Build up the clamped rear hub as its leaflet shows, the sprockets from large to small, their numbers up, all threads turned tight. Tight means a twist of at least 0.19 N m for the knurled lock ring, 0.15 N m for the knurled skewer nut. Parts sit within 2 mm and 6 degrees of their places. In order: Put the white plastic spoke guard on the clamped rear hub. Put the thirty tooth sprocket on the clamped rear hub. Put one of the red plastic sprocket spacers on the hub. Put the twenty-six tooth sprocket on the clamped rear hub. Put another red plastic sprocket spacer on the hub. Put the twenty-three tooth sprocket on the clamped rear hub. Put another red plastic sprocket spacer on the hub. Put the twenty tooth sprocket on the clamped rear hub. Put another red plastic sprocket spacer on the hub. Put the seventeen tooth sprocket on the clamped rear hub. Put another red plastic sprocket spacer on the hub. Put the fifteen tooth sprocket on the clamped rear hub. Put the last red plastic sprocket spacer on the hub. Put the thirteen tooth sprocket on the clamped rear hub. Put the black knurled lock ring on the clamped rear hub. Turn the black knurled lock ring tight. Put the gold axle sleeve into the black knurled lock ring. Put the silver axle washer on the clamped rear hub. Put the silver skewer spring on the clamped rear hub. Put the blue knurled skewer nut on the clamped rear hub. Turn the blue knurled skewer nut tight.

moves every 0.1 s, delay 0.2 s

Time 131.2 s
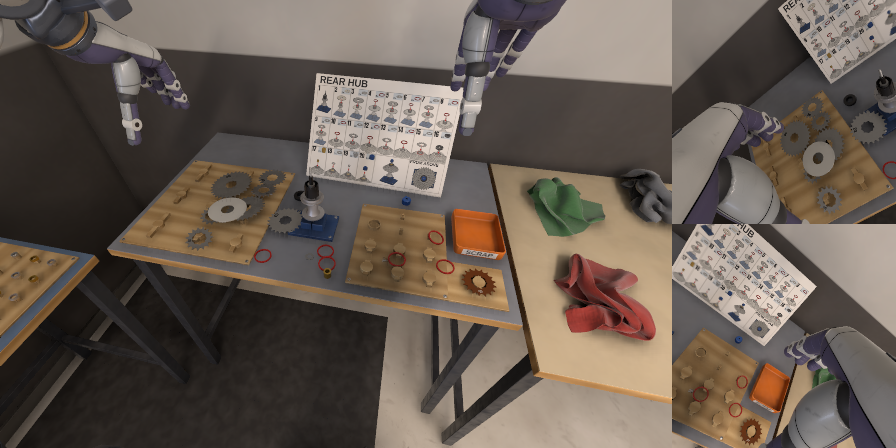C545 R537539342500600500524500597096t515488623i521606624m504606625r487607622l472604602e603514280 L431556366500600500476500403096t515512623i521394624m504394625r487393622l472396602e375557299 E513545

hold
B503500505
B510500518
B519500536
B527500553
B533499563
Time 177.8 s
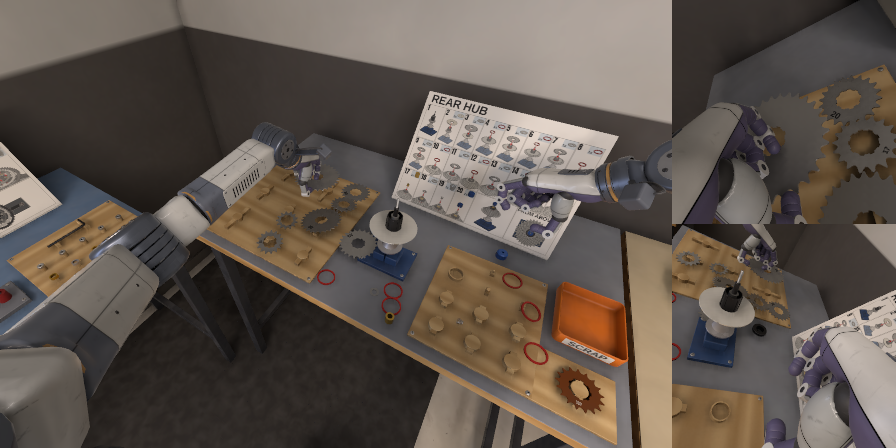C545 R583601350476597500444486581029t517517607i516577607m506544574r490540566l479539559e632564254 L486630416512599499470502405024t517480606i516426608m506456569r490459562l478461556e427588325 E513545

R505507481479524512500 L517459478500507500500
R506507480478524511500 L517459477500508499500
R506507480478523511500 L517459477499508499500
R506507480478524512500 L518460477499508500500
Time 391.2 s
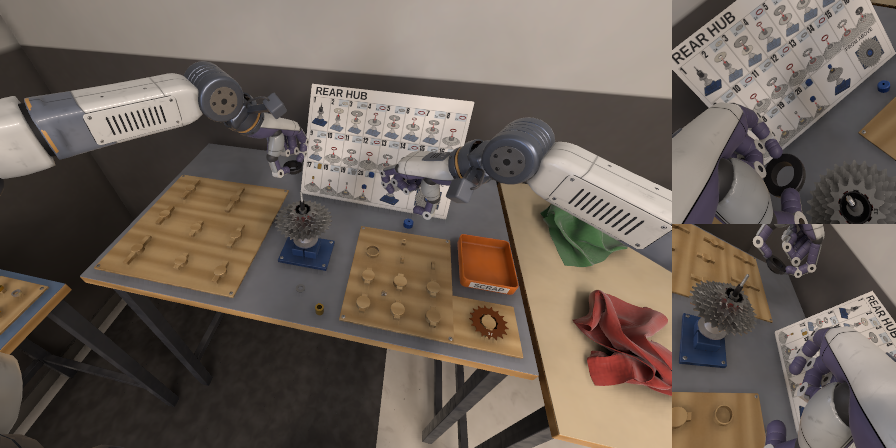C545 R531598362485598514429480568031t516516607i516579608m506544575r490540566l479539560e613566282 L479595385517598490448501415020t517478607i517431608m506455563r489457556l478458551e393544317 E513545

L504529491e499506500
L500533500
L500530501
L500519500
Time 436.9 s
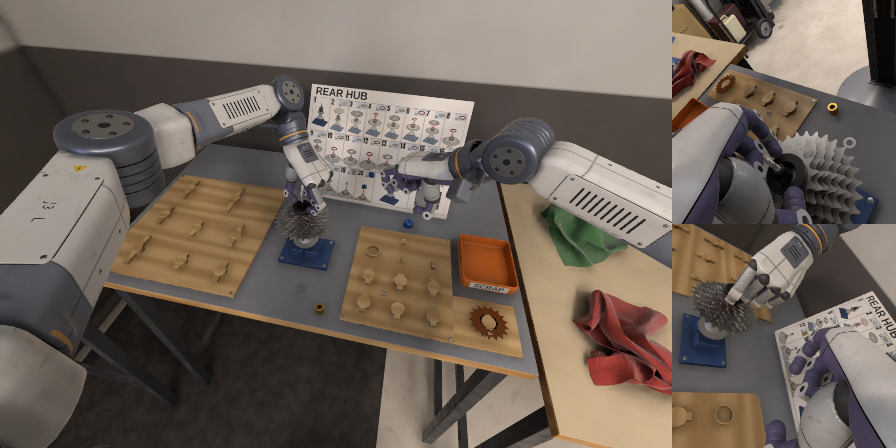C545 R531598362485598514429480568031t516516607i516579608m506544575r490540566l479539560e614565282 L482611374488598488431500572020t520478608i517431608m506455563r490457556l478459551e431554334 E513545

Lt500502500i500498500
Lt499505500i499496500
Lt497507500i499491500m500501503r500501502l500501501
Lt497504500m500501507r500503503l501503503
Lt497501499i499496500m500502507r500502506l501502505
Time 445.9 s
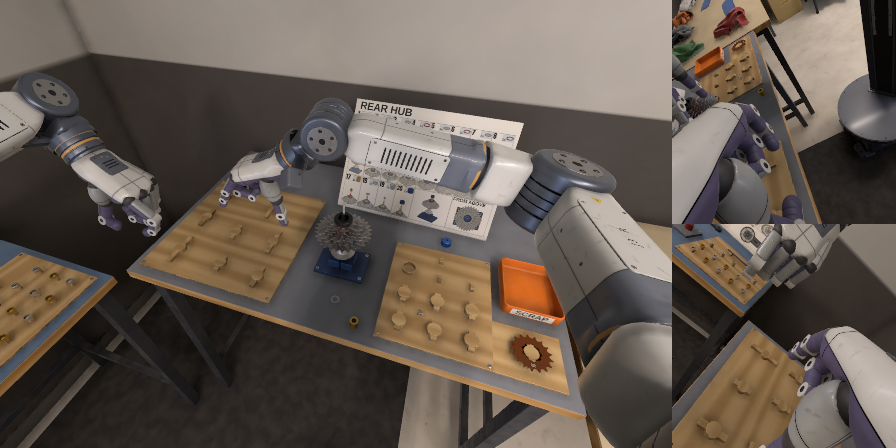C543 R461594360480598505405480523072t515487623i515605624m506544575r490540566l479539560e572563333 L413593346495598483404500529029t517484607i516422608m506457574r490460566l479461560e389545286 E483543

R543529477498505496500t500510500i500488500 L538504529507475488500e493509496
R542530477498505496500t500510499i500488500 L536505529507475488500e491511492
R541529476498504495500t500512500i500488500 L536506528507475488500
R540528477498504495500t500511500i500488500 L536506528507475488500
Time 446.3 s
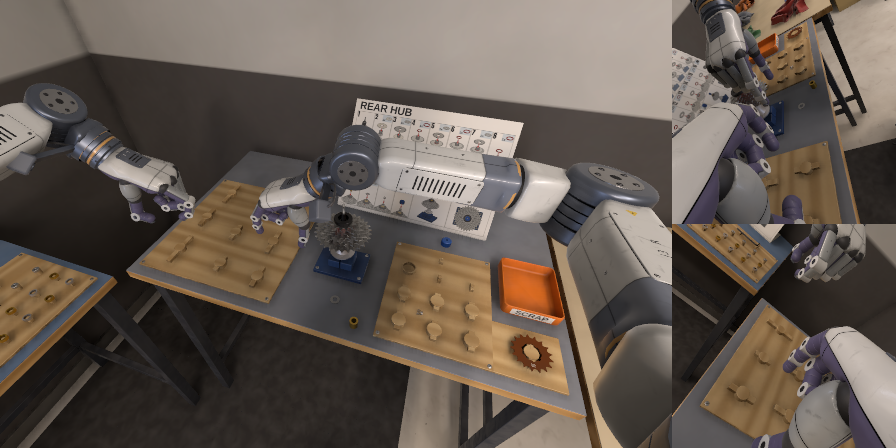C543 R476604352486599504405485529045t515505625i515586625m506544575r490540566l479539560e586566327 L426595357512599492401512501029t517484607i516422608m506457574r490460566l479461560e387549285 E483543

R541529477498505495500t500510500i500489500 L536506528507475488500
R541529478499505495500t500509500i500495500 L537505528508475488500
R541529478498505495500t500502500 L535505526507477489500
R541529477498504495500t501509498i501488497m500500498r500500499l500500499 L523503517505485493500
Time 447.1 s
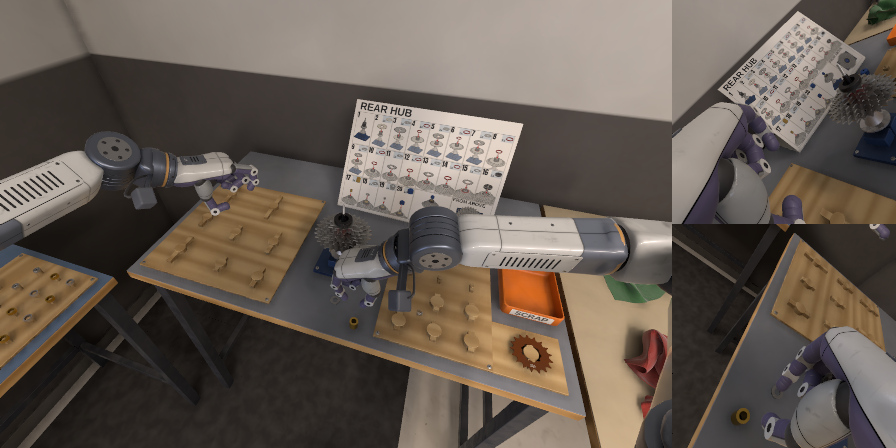C543 R509628333499600500409499542012t516526624i516563624m506544574r490540565l479539559e612569307 L452599376535592520421540454029t517484607i516422608m506457574r490460566l479461560e384559282 E483543

Rm500500501r500500502l500500501
R500500501m500500502
L501500500
Rt500499500
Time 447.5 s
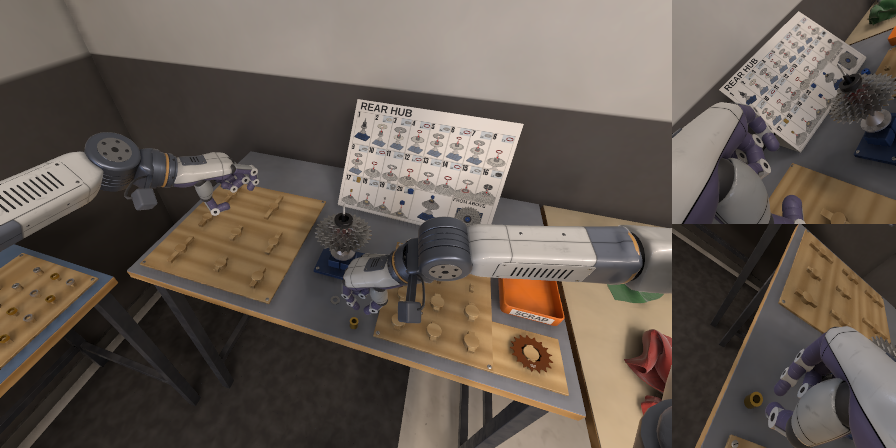C543 R512629332500600500409500542007t515531624i516562625m506543574r490540566l479539559e614569305 L452599376535591520421540454029t517484607i516422608m506457574r490460566l479461560e385559282 E483543

L501500501
L501500501
hold
hold
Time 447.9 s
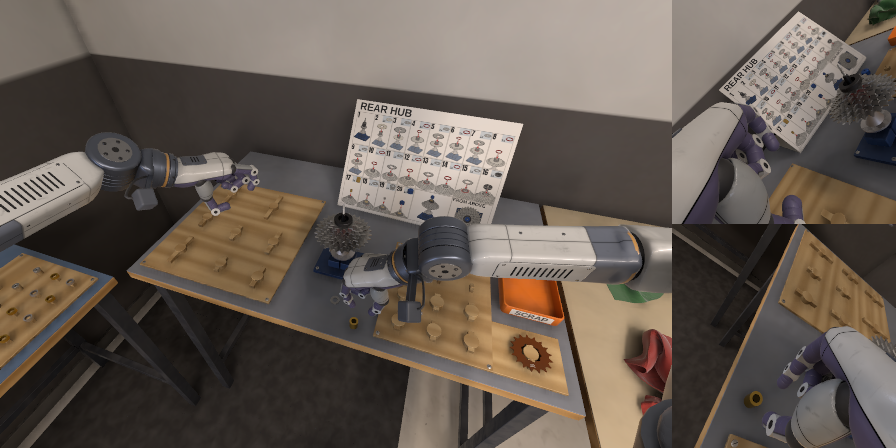C543 R512629332500600500409500542014t515527625i515567626m506544574r490540566l478539559e614569305 L452599376535591520421540454029t517484607i516422608m506457574r490460566l479461560e385559282 E483543

R496514502500507500500
R493528504500513500500
R492532504500514500500
R495524503501510500500e492514504
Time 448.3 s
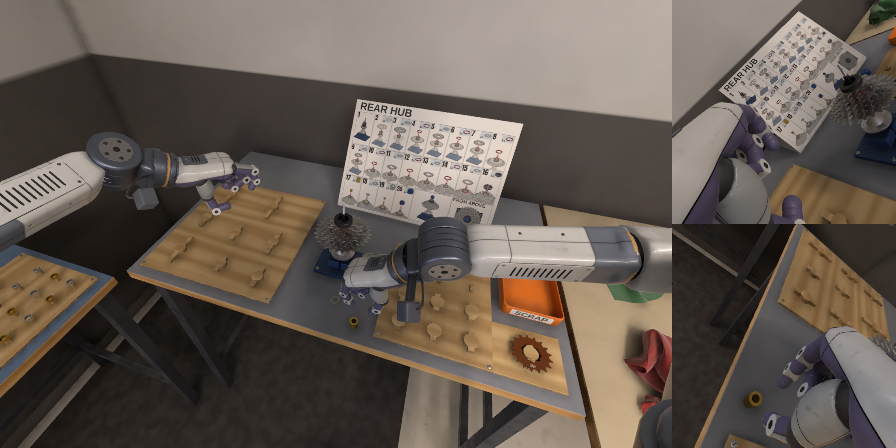C543 R511630332500600500410500543014t515527625i515567626m506544574r490540566l478539559e613570306 L452599376535592520421540454029t517484607i516422608m506457574r490460566l479461560e385559282 E483543

R498517501501506500500
R499513500
R500510500
R500506500
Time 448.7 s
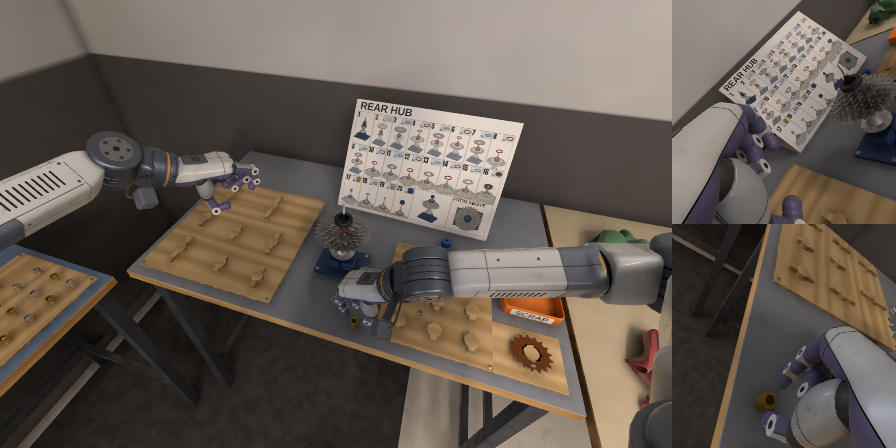C543 R509641333500600500418500558014t515527625i515567626m506544574r490540566l478539559e610576307 L452599376535592520421540454029t517484607i516422608m506457574r490460566l479461560e385559282 E483543

hold
hold
R500500500
hold
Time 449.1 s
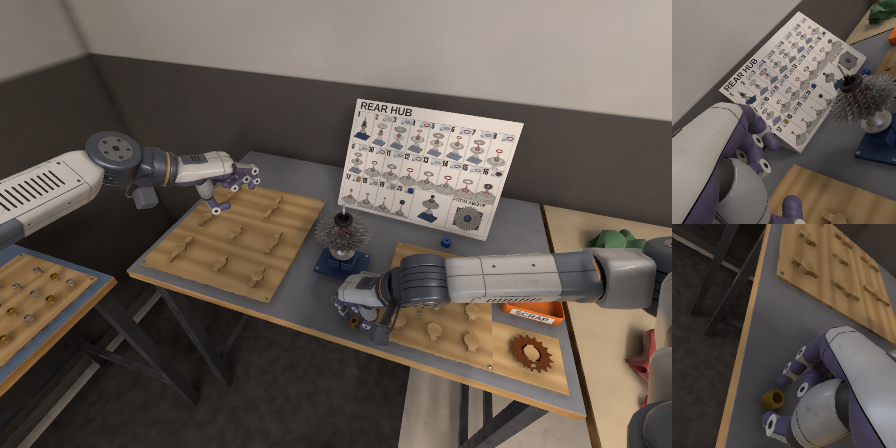C543 R509644333500600501419500558014t515527625i515567626m506544574r490540566l478539559e609578307 L452598376535591520421540454029t517484607i516422608m506457574r490460566l479461560e385559282 E483543

hold
Rt500506500i500495500
hold
Rt500506500i500494500
Rt500505500i500494500
Rt500503500i500496500
Rt500505498i501495498r500500499
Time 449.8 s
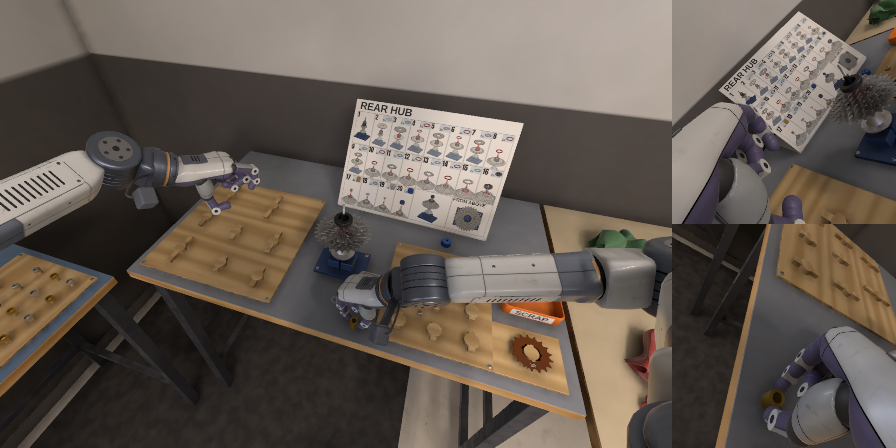C543 R509644333500600501419500558006t515532625i515563626m506544574r490540566l478539559e609578307 L452599376535591520421540454029t517484607i516422608m506457574r490460566l479461560e385559282 E483543

Rt501509497i502491497m500500497r500500497l501500498
Rt501512496i502489496
Rm500500497r500500497l501501497
Rt501512496i501488496m500500497r500500497
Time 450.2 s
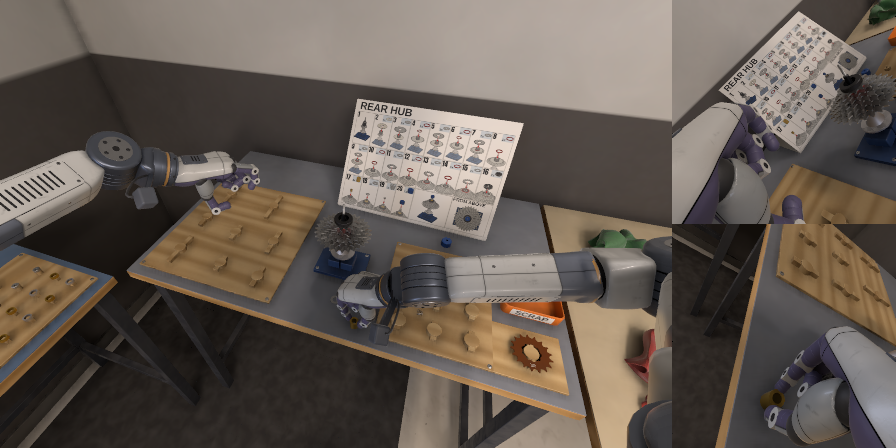C543 R509644333500600501419500558004t515533625i516561626m506544574r490540565l479539559e609578307 L452599376535591520421540454029t517484607i516422608m506457574r490460566l479461560e385559282 E483543

Rm500500497l500500498
Ri502488496m500500497r500500497l500500498
hold
Rm500500497r500500497l500501498
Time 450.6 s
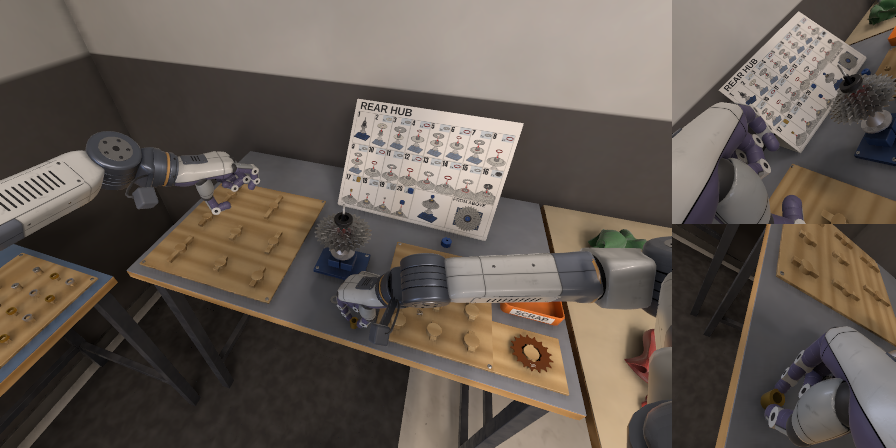C543 R509644333500600501419500558003t515534624i515560625m506544570r490540562l479540556e609578307 L452599376535591520421540454029t517484607i516422608m506457574r490460566l479461560e385559282 E483543

hold
Rm500500497r500501497l500501498
hold
Rm500500497l500501498
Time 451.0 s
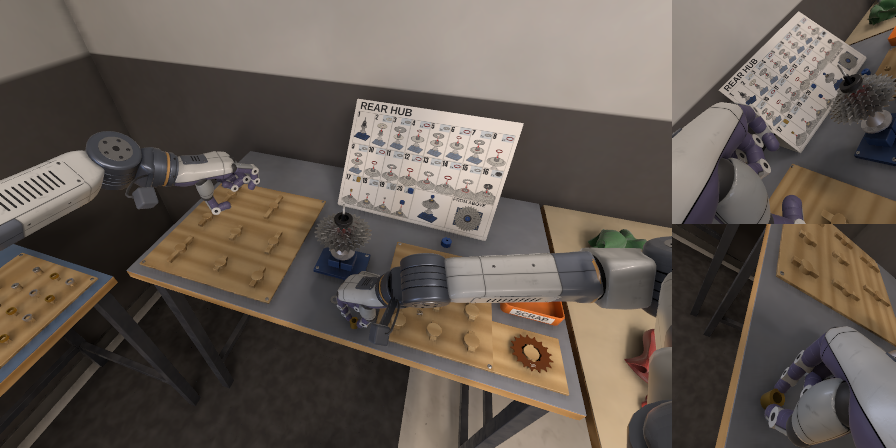C543 R509644333500600501419500558003t515534624i516560625m506544566r491540559l479540553e609578307 L452599376535591520421540454029t517484607i516422608m506457574r490460566l479461560e385559282 E483543

R500497500m500501498r499501499
R500493500
R500485500
R500477501
R499470505
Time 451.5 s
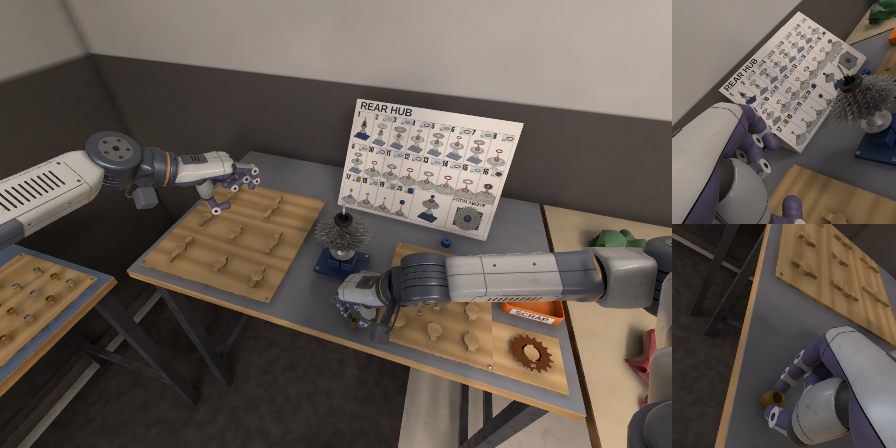C543 R509643333500600500419500558004t515534624i516560625m507545563r490542556l478542551e609577307 L452599376535591520421540454029t517484607i516422608m506457574r490460566l479461560e385559282 E483543

R499465510
R498458516
R498453520499501500500
R497449523e496478510
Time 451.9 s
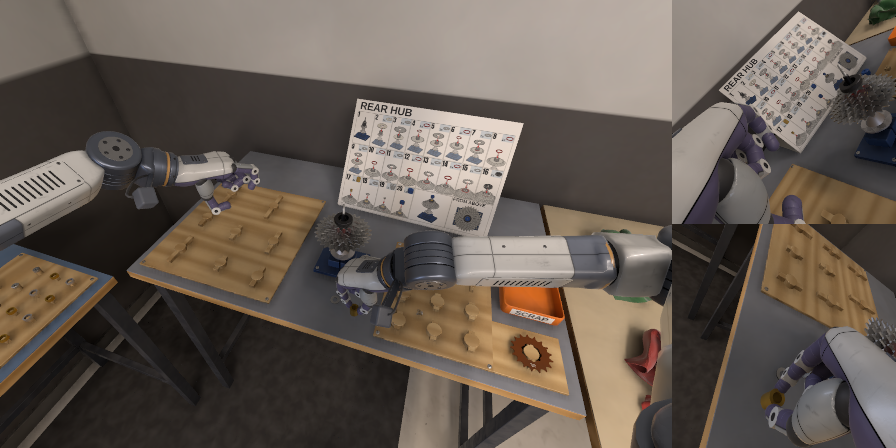C543 R509633335500600501419500558004t515534624i516560625m507545563r490542556l478542551e610573308 L452598376535591520421540454029t517484607i516422608m506457574r490460566l479461560e385559282 E483543

R497450523500501500500
R497450523
R497451525500501500500
R496454530
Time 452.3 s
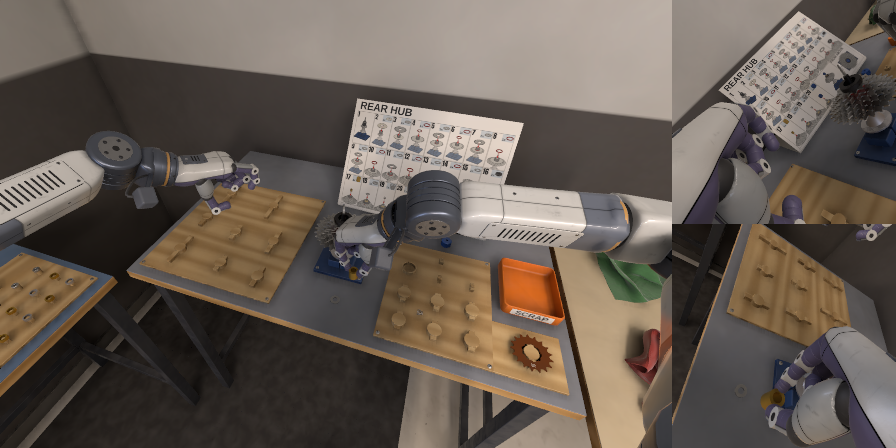C543 R508612344500600500419500559004t515534624i516560625m507545563r490542556l478542551e609565312 L452598376535592520421540454029t517484607i516422608m506457574r490460566l479461560e385559282 E483543

R496461536500501500500
R495473544500501500500
R494487549500501500500e479493516
R494502544
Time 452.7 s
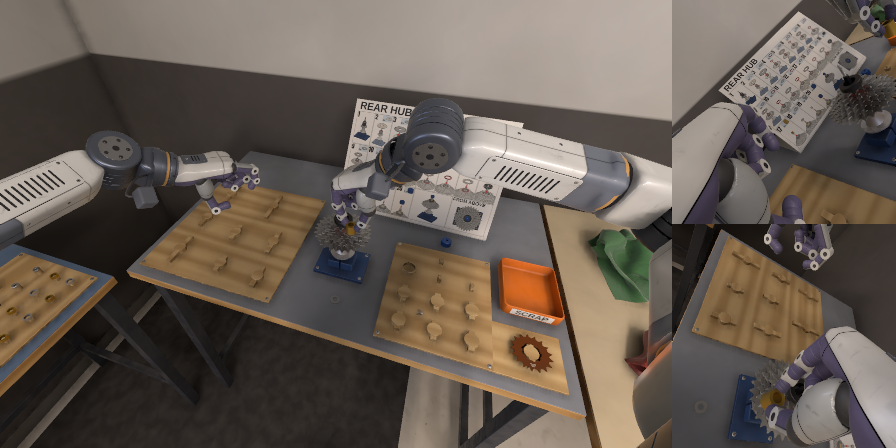C543 R507593356500600500420500560004t515534624i516560625m507545563r490542556l478542551e604559317 L452598376535592520421540454029t517484607i516422608m506457574r490460566l479461560e385559282 E483543

R496511532
R498511517
R500504506501501500500
hold
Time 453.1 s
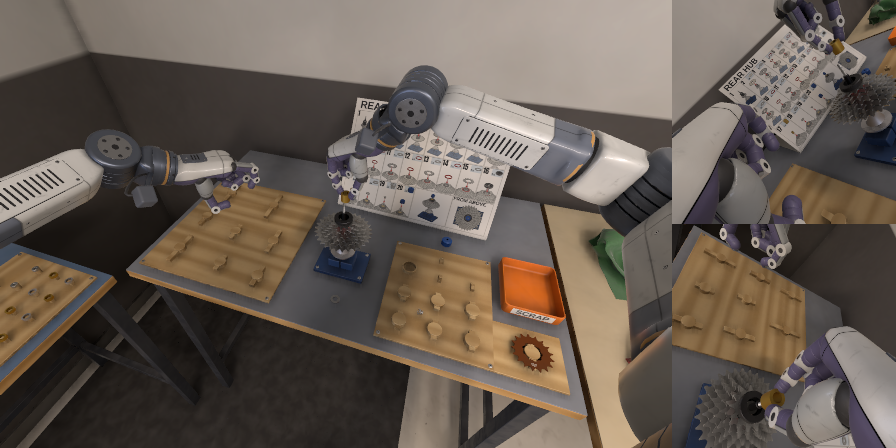C543 R505592372500600500420500560004t515534624i516560625m507545563r490542556l478542551e597558322 L452598376535592520421540454029t517484607i516422608m506457574r490460566l479461560e385559282 E483543

hold
hold
R500501500
R500502500501500501500
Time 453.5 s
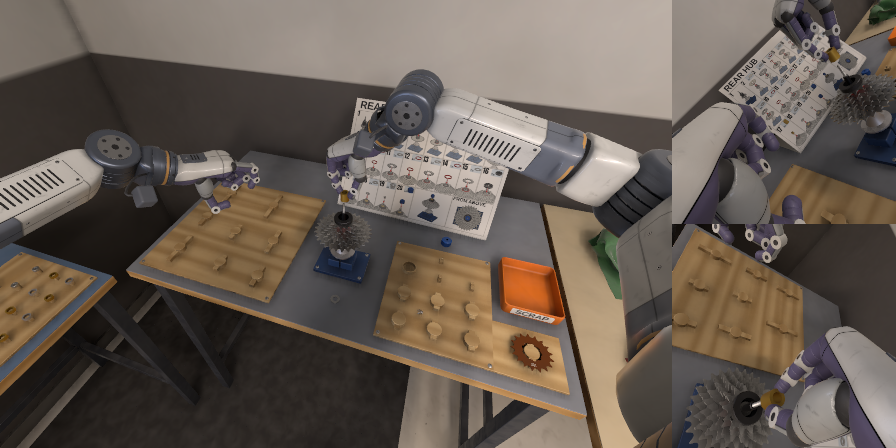C543 R505593374500600500421500561004t515534624i516560625m507545563r490542556l478542551e596558323 L452598376535591520421540454029t517484607i516422608m506457574r490460566l479461560e385559282 E483543

R500503500
R499503500501500501500
R499504500
R500505500
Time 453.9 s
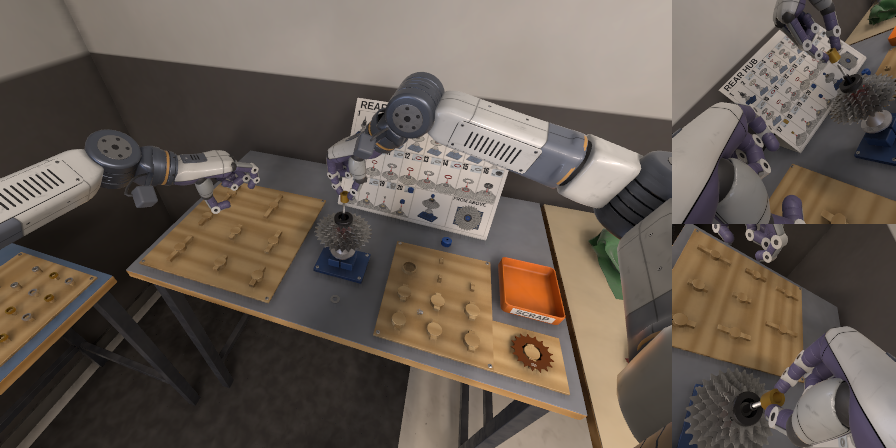C543 R504593374499600501421499561004t515534624i516560625m507545563r490542556l478542551e597559322 L452598376535591520421540454029t517484607i516422608m506457574r490460566l479461560e385559282 E483543

R500506500
R500505500
R500505500
R500505500
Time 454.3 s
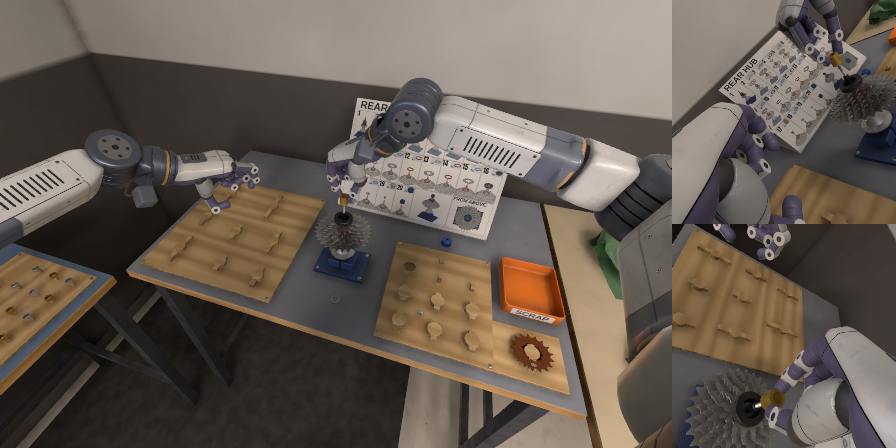C543 R504595374499600502421498561004t515534624i516560625m507545563r490542556l478542551e597560322 L452598376535591520421540454029t517484607i516422608m506457574r490460566l479461560e385559282 E483543

R500506500
R500506500
R500506500
R500506500
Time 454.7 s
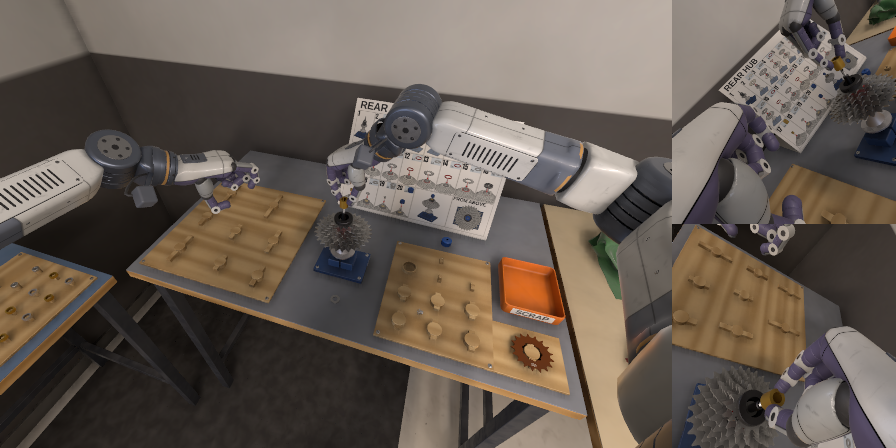C543 R504597374499600502421498561004t515534624i516560625m507545563r490542556l478542551e597561322 L452598376535591520421540454029t517484607i516422608m506457574r490460566l479461560e385559282 E483543

R500505500
R500505500
R500505500
R501504500t502511497r500501499
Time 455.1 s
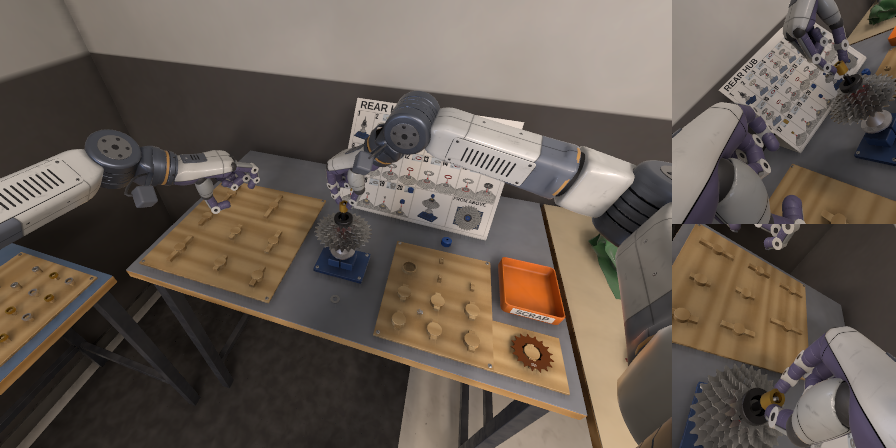C543 R504600374499600502421498561004t515534624i516560625m507545563r490542556l478542551e597562322 L452598376535591520421540454029t517484607i516422608m506457574r490460566l479461560e385559282 E483543

R501503500
R500502500
R499503500
R499504500
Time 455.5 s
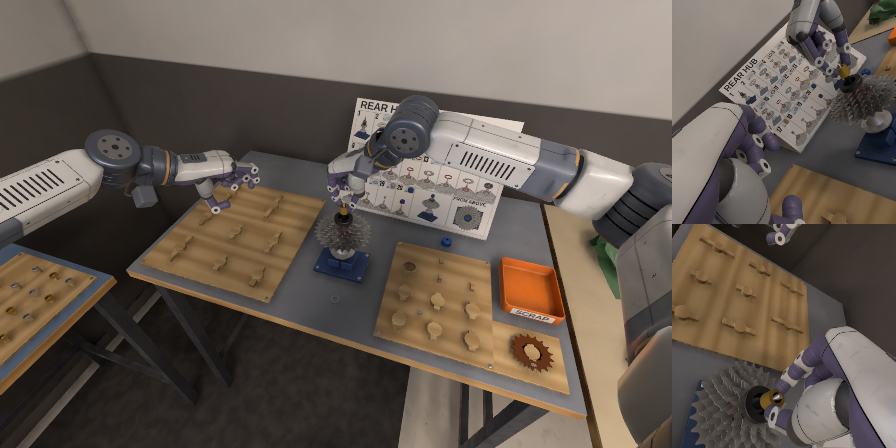C543 R504601374499600502421498561004t515534624i516560625m507545563r490542556l478542551e597562321 L452598376535591520421540454029t517484607i516422608m506457574r490460566l479461560e385559282 E483543

R500506500
R500506500
R501506500
R500505500
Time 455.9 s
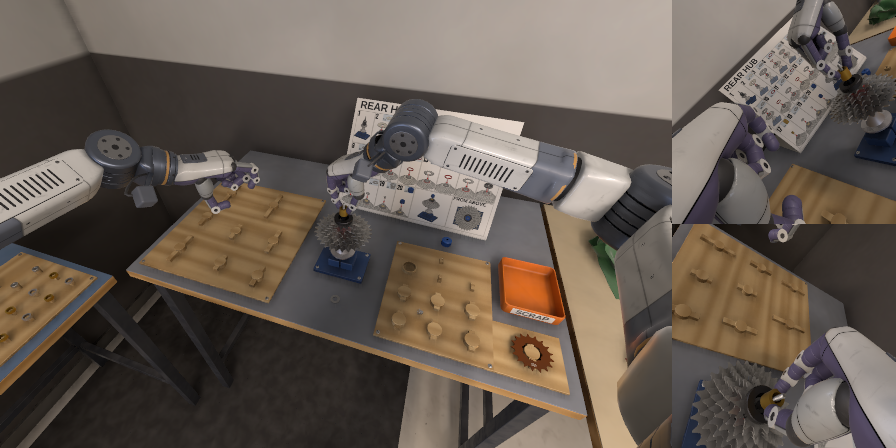C543 R504603374499600502421498561004t516533624i516560625m507545563r490543556l478542551e597563321 L452598376535591520421540454029t517484607i516422608m506457574r490460566l479461560e385559282 E483543

R500505500
R500505500
R500505500
R500504500
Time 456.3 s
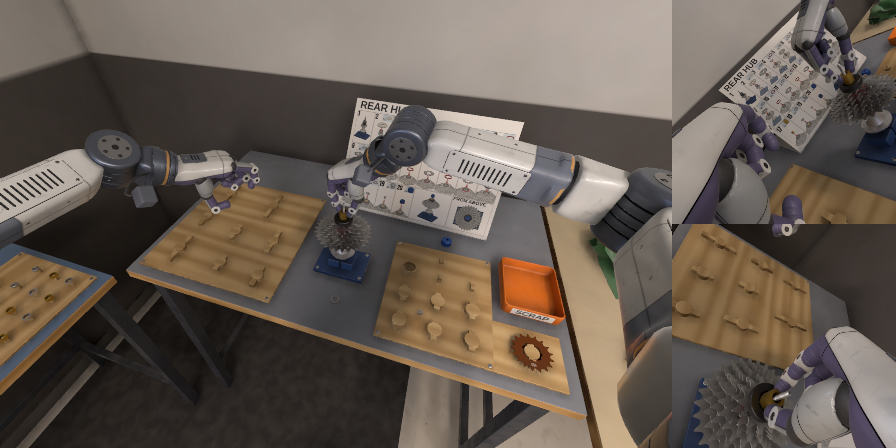C543 R504605374499600502421498561004t516534624i516560625m507545563r490543556l478542551e597564321 L452598376535591520421540454029t517484607i516422608m506457574r490460566l479461560e385559282 E483543

hold
R500501499
hold
hold
R500501500t501509498i501491497
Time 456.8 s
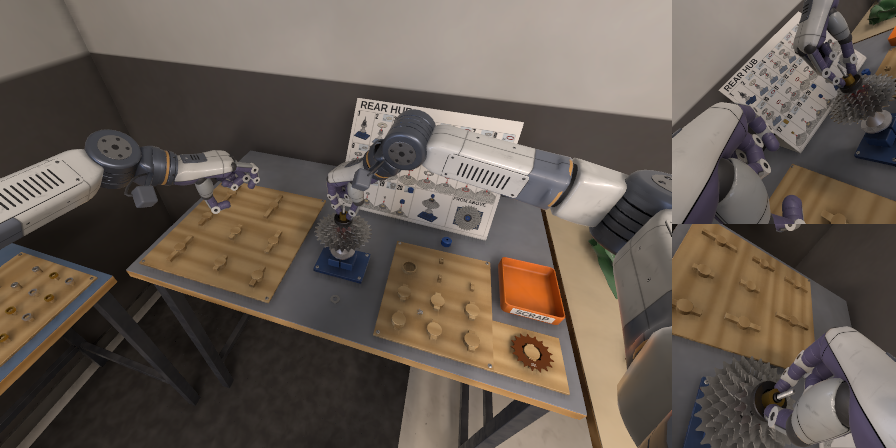C543 R504606374499600502421498561004t516534624i516560625m507545563r490543556l478542551e597564321 L452598376535591520421540454029t517484607i516422608m506457574r490460566l479461560e385559282 E483543

Rt500503499i500497499
Rt500499500i500501500
Rt500496500i500503500
Rt500494500i500504500
Rt500494500i500505500m500498503r500500503l500498504
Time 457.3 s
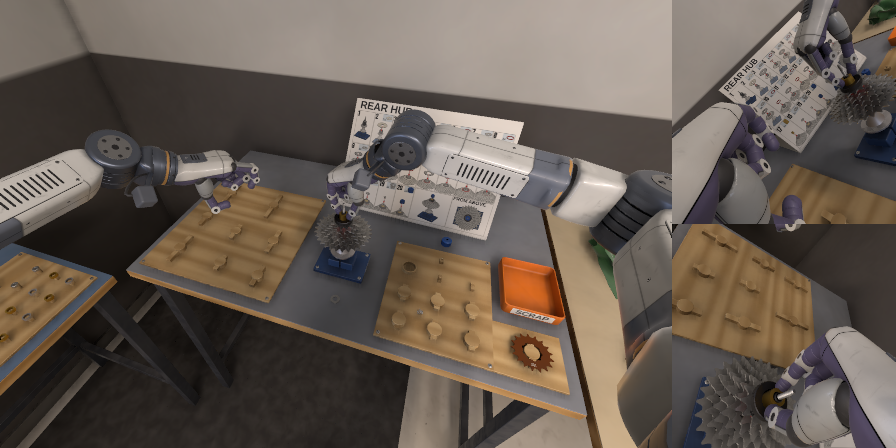C543 R504606374499600502421498561005t515534624i515562626m507545563r490543556l478542551e597564321 L452598376535591520421540454029t517484607i516422608m506457574r490460566l479461560e385559282 E483543

Rt500497500m500499503r500499504l500499503
Ri499505500m500499507r500498507l501498506
Ri499501500r500499504l501499504
Ri500499500r500500504l500500503
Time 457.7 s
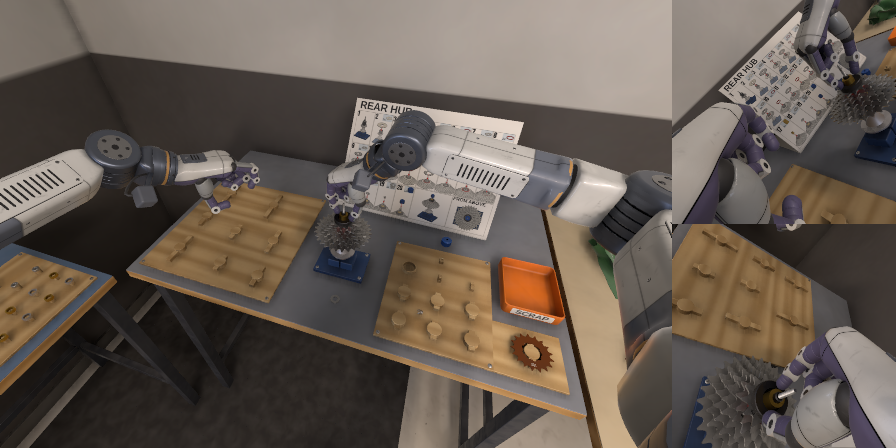C543 R504607374499600502421498561013t515527624i515567626m507544566r490542559l478540554e597564321 L452598376535591520421540454029t517484607i516422608m506457574r490460566l479461560e385559282 E483543

Rm500500502r500500502l500500502
Rm500500502r500500502
Rm500500502r500500502
Rm500500502l501500501
Rm499500502r500499501
Rr500499501 Le501512500
Le501521497
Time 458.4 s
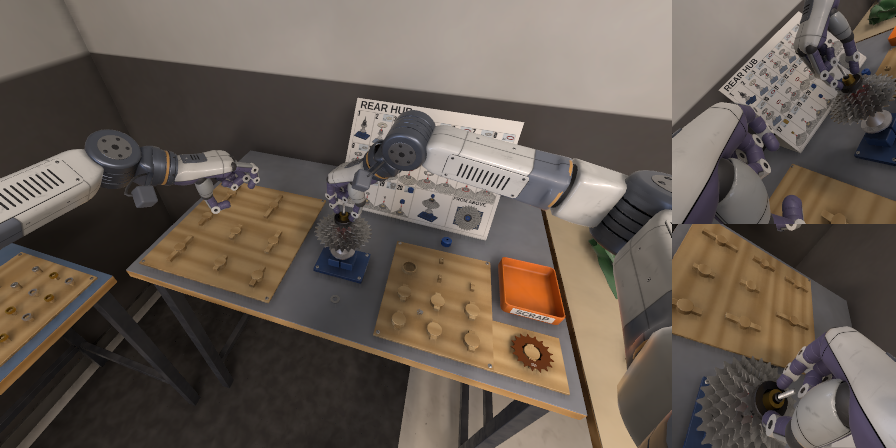C543 R504607374499600502421498561013t515527624i515567626m507543572r490541565l478539559e597564321 L452598376535591520421540454029t517484607i516422608m506457574r490460566l479461560e385559282 E483543

L500501500e503524499
Le504523499
Le505523499
Le506522499
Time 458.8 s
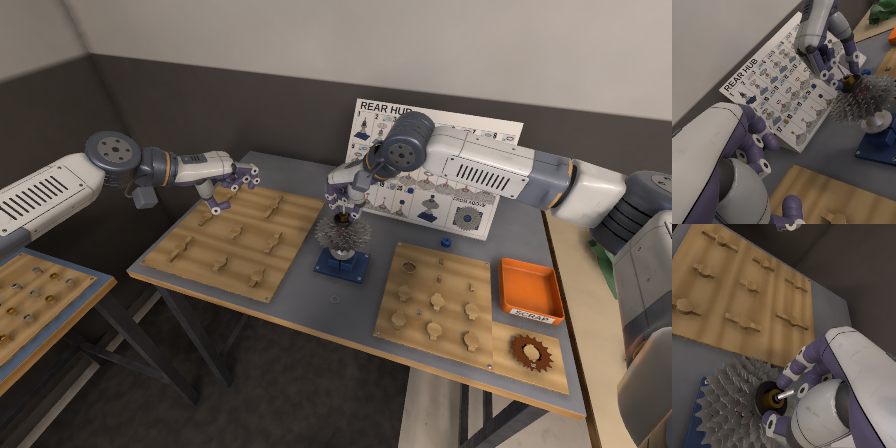C543 R504607374499600502421498561013t515527624i515567626m506543573r490540566l479539559e597565321 L452598376535591520421540454029t517484607i516422608m506457574r490460566l479461560e385565282 E483543

R500497500 L504500493499498501500t501490500i501510500e502521495
R501490500 L512500475497493503500t500495499i501505499m500500499l500500499e487511483
R501479499 L521500458495488504500t499500500i500502500m499500500l499500500
R500464499500499500500 L526500449494486505500t500499500i501504500l499500500
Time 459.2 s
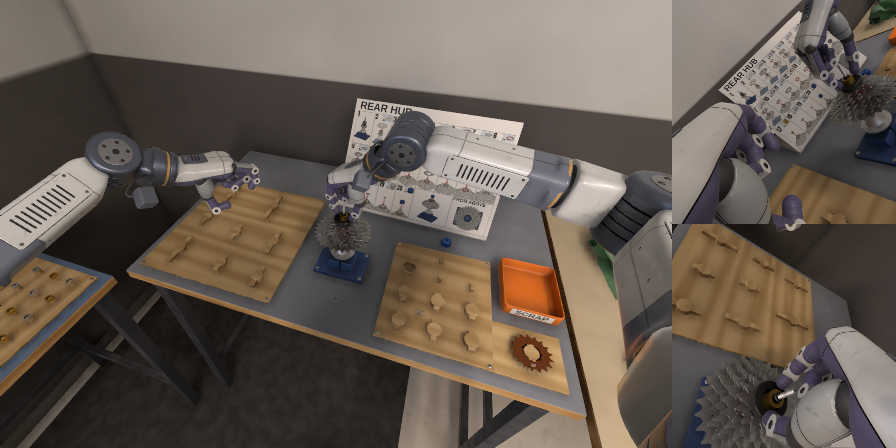C543 R504607374499600502421498561013t515527624i515567626m506543573r490540566l479539559e597565321 L452598375534592520421540453026t517482607i516424608m506457574r490460566l479461560e387574281 E483543

R505456497500498500500 L529503449493486505500i500505500l500500501
R519458494500497500500 L532511456493486505500l501500500
R534469489499496499500 L536521464492486505500t501496500i500502500m501500500
R546483485499496499500 L538530475492485505500
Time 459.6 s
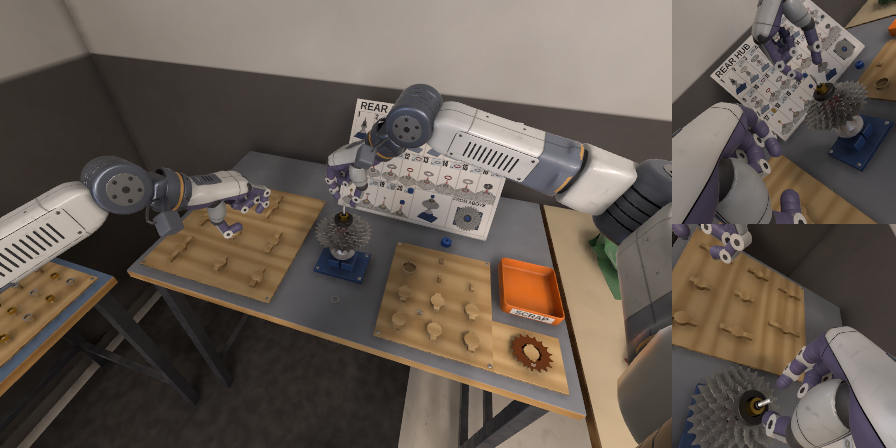C542 R505594374499600502420498560013t515527624i515567626m506543573r490540566l479539559e598560322 L461599357524595519429530437019t517478607i517431608m506457574r490460566l478461560e378571273 E483543

R552495483499496500500 L539536484492484506500t500498499
R553503483499496500500e540495462 L538540491492484506500t501492497i502510496m500500498r500500499l500500498
R552508483499496500500 L537542494493485505500t500500499i501502499m499500500r499500500l500499500
R550514483500496499500 L536543495494486505500t500500501i500498501l500500501
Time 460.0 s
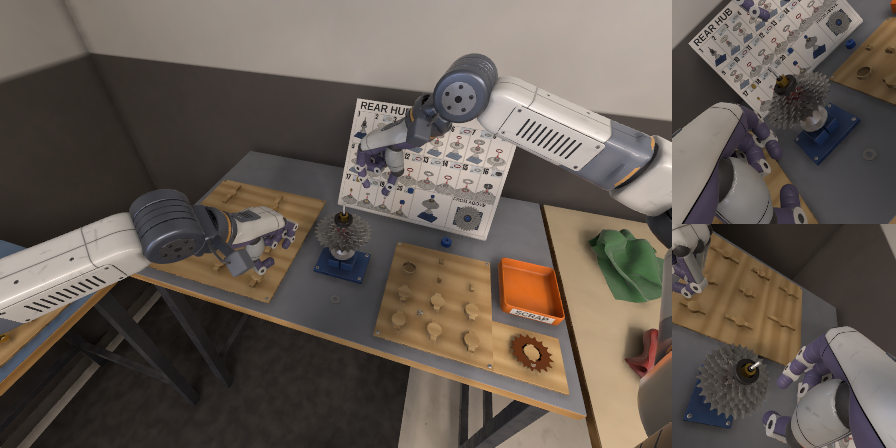C543 R521586368499600501417499556013t515527624i515567626m506543573r490540566l479539559e609557312 L475610345514598512442518421014t517474607i517433608m506457574r490460566l479461560e383573277 E483543

R548521483500496499500 L536543495494487505500m500500501r500500501l500500501
R546528484499496499500 L536542495493487505500i499497501e546522519
R538527487499497500500 L531536496494488505500e542517515
R521517493 L518521498
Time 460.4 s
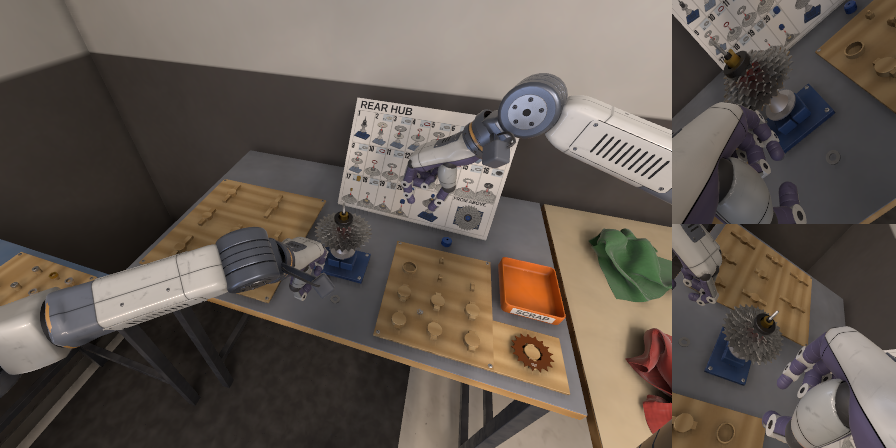C543 R542590361500600501414499551013t515527624i515567626m506543573r490540566l479539559e623556295 L490627342505600505458507410012t517473606i518434607m506457574r490460566l479461560e399583287 E483543

R506506498
hold
hold
hold
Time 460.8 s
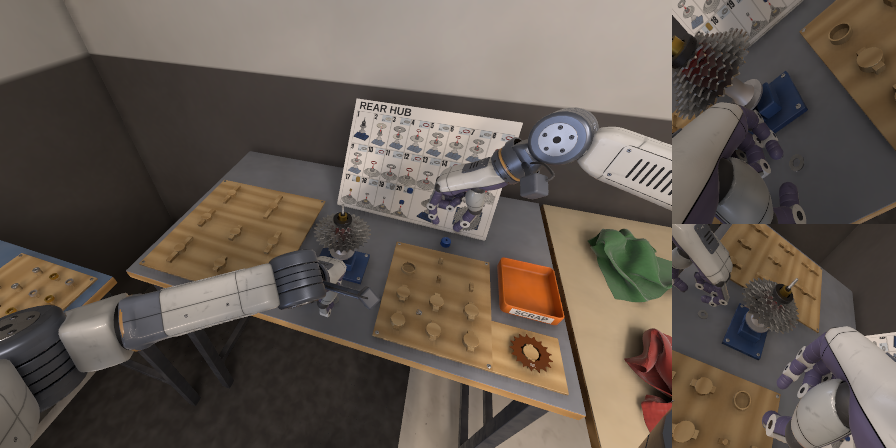C543 R551599357499600501413499549013t515527624i515567626m506543573r490540566l479539559e627555286 L497637341500600500468500405013t517473607i517433608m506457574r490460566l479461560e409588290 E483543

hold
hold
R500500500
hold
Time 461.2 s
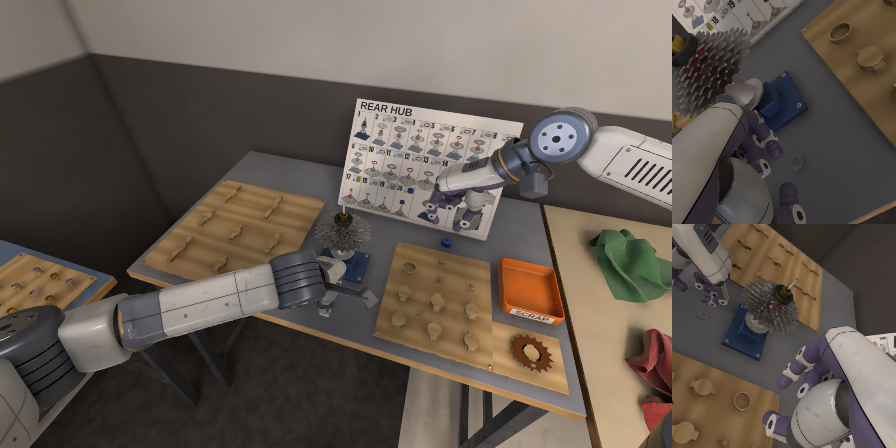C543 R551598357500600500413500549013t515527624i515567626m506543573r490540566l479539559e628555286 L497637341500600500467500406013t517473607i517433608m506457574r490460566l479461560e410588290 E483543

hold
hold
L502512510
L503524519
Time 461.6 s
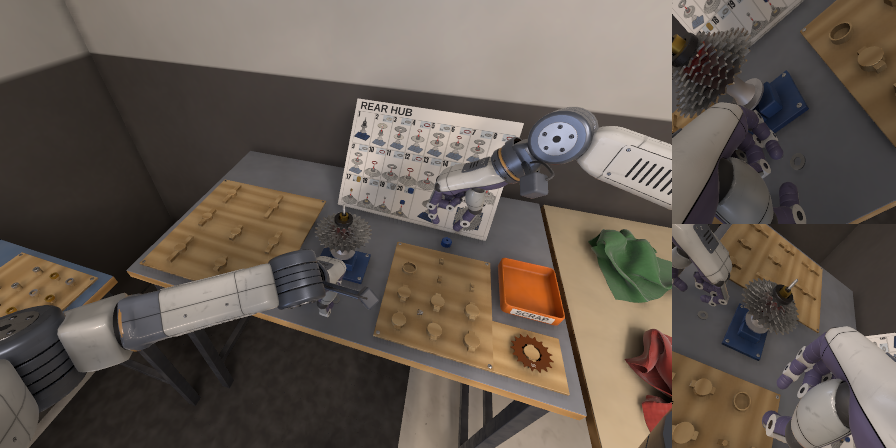C543 R552598357500600500413500549013t515527624i515567626m506543573r490540566l479539559e628555286 L497637341500600500467500406013t517473607i517433608m506457574r490460566l479461560e410588290 E483543

L503527520
L502522515
L501516508
R500500500 L500513503
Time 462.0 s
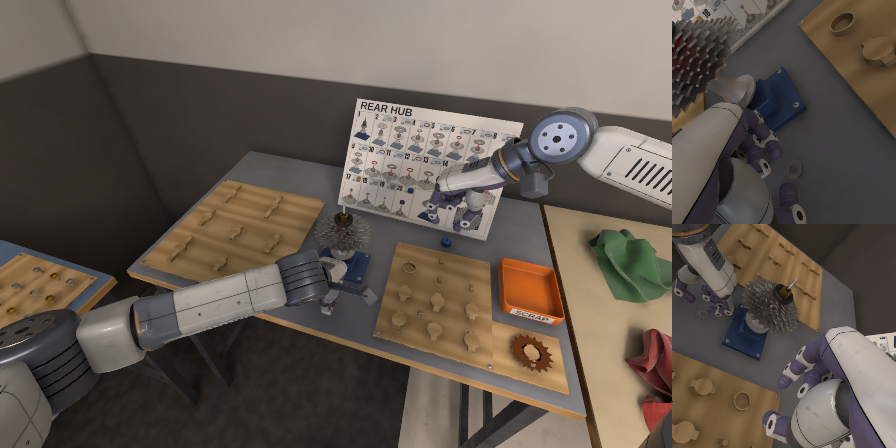C543 R552598357500600500413500549013t515527624i515567626m506543573r490540566l479539559e628555286 L498643346500600500467500406013t517473607i517433608m506457574r490460566l479461560e413591290 E483543

L500509501
L500506500
hold
hold
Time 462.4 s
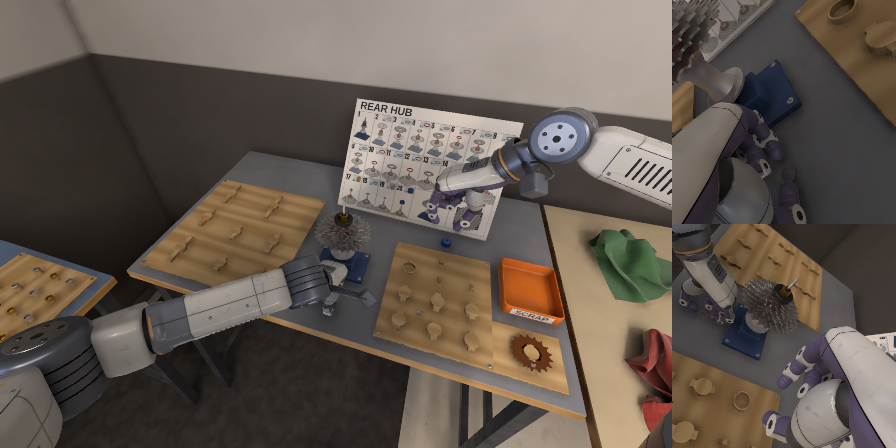C543 R552598357500600500413500549013t515527624i515567626m506543573r490540566l479539559e628555286 L499650349500600500467500406013t517473607i517433608m506457574r490460566l479461560e415594290 E483543

Lt500495500i500505501
Li501510501
Li500505501
Li500505500
Lt500500498i500502498
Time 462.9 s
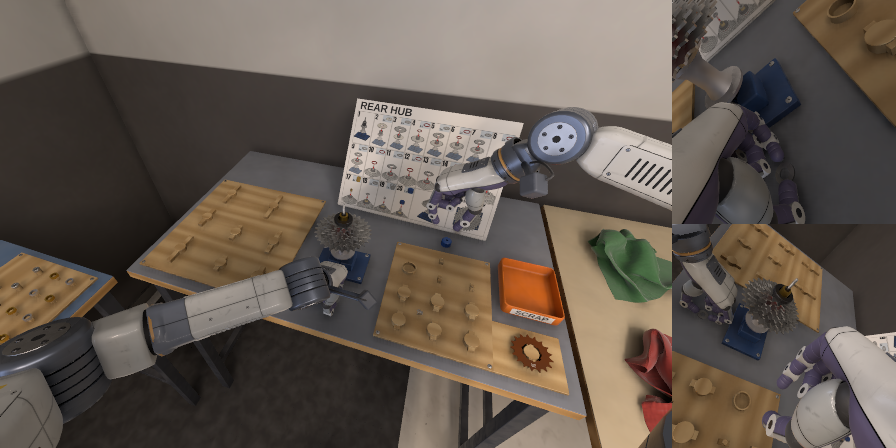C543 R552598357500600500413500549013t515527624i515567626m506543573r490540566l479539559e628555286 L499650349500600500467500406007t517469607i518437608m506457574r490460566l479461560e415594290 E483543

Lt501497497i501505497m500500497r500500498l500500498
Lt501494496i501506496r500500497l501500497
L500501500i501505498m500500497
Lt501495497m500500497r500500497l501499497
